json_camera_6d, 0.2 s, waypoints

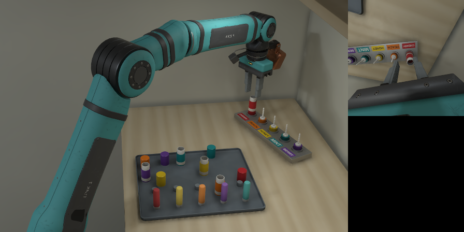R 265 -84 1526, 0 86 51, -58 -42 70, 37. Camera 823, 0 -86 -51
{"arm": {"position": [0.265, -0.084, 1.526], "rotation": [-0.817, 0.293, -0.497, -0.577, -0.416, 0.703], "gripper": 0.037}}

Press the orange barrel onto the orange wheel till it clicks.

{"arm": {"position": [0.247, -0.066, 1.479], "rotation": [-0.777, 0.318, -0.543, -0.629, -0.396, 0.669], "gripper": 0.037}}
